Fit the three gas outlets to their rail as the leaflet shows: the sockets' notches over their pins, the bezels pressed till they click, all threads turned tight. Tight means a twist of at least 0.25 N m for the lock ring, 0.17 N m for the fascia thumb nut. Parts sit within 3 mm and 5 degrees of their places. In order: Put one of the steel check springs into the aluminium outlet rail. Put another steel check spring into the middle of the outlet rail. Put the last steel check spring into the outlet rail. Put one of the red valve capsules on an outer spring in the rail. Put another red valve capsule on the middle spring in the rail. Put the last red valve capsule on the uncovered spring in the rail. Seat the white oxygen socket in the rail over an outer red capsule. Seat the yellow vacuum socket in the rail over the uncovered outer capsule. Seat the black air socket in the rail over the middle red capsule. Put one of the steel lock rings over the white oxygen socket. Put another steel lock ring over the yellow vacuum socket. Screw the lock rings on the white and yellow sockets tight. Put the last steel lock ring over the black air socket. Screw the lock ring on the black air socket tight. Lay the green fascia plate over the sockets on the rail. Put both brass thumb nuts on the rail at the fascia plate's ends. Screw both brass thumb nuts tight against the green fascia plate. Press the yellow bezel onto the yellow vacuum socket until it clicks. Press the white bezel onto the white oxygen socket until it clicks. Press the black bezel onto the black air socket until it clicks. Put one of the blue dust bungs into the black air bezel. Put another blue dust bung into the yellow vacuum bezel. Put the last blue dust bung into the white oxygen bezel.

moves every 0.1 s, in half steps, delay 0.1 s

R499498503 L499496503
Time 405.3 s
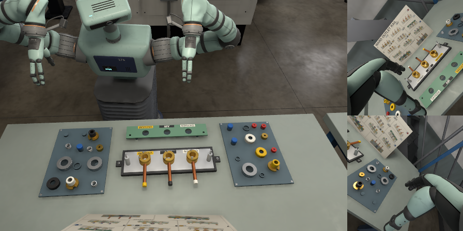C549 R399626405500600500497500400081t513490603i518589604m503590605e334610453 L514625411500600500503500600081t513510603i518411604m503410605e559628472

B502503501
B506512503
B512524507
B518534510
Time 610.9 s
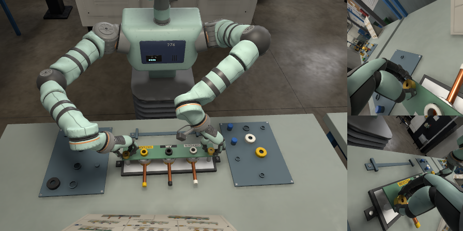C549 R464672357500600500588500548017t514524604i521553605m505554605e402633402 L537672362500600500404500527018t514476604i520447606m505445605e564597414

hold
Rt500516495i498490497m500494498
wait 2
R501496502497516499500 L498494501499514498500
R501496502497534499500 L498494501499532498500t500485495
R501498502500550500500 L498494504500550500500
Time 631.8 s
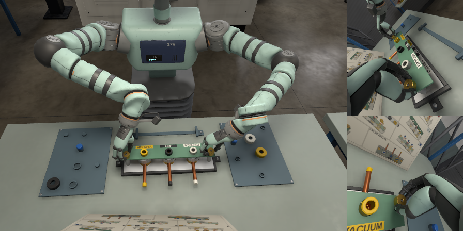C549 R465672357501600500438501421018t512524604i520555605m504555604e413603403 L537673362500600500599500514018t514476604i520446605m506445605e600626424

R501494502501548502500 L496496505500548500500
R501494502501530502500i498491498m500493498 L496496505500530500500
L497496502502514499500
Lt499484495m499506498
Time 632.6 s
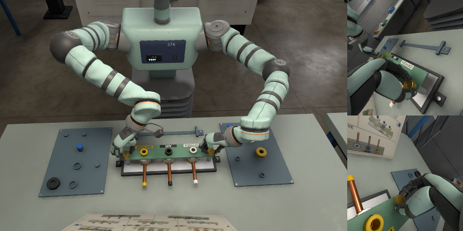C549 R465672358500600500413500450018t513525604i519555605m504555605e425599402 L537673362499600500597501476018t514476604i520446605m505445605e593630419

R501496502500486500500t500499500i500501500m500501500 L498496504502486499500t500501500i500499500m501499500
R501496502500466500500t500499500i499502500m500502500 L497496502502466499500t500501500i500498500m500498500
R501496502500442500500t501498500i499502500m500502500 L498498504499442498500t500501500i500497500m500497500
R499496503500418500500t500497500i500503500m500503500 L500498504499418498500t501502500i500497500m500497500
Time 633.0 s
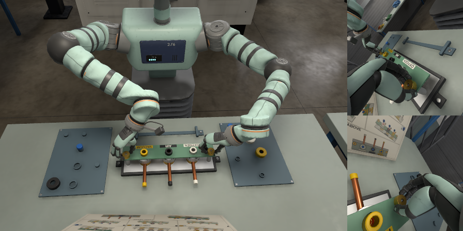C549 R465672357500600500424500435022t513523604i519558606m504558605e418601403 L537673362500600500600500495023t514479605i520444606m506444605e598628422

R498496504500402500500t500496500i500504500m500504500 L499496503500402500500t500505500i500494500m500495500
R498498504500398500500m500504499 L498496504500398500500t499504500e528448535
R497498502500398500500m500502500 L496496505498398501500i500497500
R496498500499398498500t500498500m501500500 L498496504498398501500
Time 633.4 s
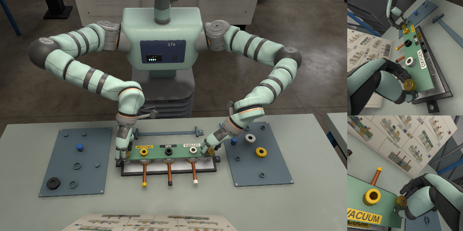C549 R465672358499600501487501401029t513520604i519561606m504562605e398610407 L537673363501600500578499562031t514483605i520439606m505439605e605618430

R496498500501398497500 L498496501498398501500
R497498502502398499500t500498500 L498498501500398500500
R498498501499396498500 L500496500499396498500
R500498500501396497500 L500496500499396498500
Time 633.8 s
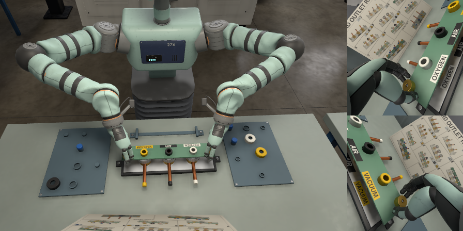C549 R465672358498600501552501414031t513518604i519562606m505561605e388616412 L536673363499600501522499597032t513483605i520438606m505439605e601612428

R499498498501398497500 L500496500499396498500
R500498500501398497500 L500496500500398496500
R501496502502398499500t500504500i501494499m500495500 L501494502500398496500t500494500i500506500m500505500
R502496503502398499500 L501494502500396496500
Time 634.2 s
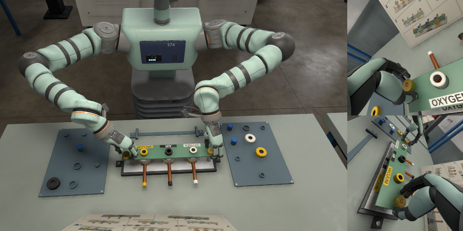C549 R465672357499600499597501476031t513517604i519562606m505561605e388625410 L536673362499600500447499585032t513483605i520438606m505438605e586605419

R502496503502408499500i501494500m500495500 L499494503500408496500t500494500i500507500m500505500
R504498502502430499500t500503500i500496500m500495500 L500494504501430497500t500495500i500505500m500505500
R505496504503456501500t500503500i500498500 L502494503501456497500t500498499i499502499m500501499e448488492
Ri500501500 Lt500493498i499505498m500504498
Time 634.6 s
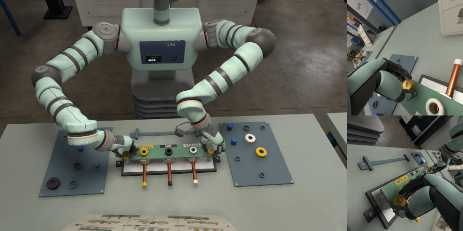C549 R465672357500600499592500540022t513521604i520556605m505556605e399631403 L536673362499600500406500534021t513477605i521444606m506443606e568598414

R501496506500506500500i499498499m500499499 L500496504499506498500t501487495i498507497m500506497
R500496504500524500500t500509498i499495499m500497498e485510509 L500496504500524500500t501484495i499508498m499507498
R502496503500542500500t501515496i499492498m500494497 L500494504500540500500i499508498m499507498
R502496503500558500500t502513497i499494499m500495498 L500496504500558500500
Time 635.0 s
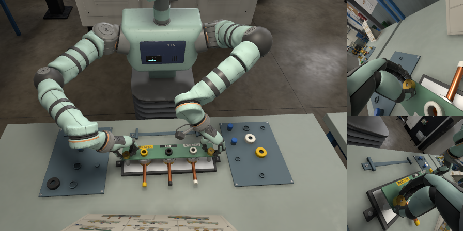C549 R465672357500600500592500540020t512522604i520555605m505554605e400632403 L536673362500600500406500535018t513475604i520445605m505444605e567597414

R500496504500574500500t503514496i499493498m500494498 L502496503500576500500
R500496504500590500500t503515496 L502496503500590500500i498509497
R502496503500598500500i499492498m500493498 L502496503501598502500
R502496503500600500500t504515496 L502496503499602503500
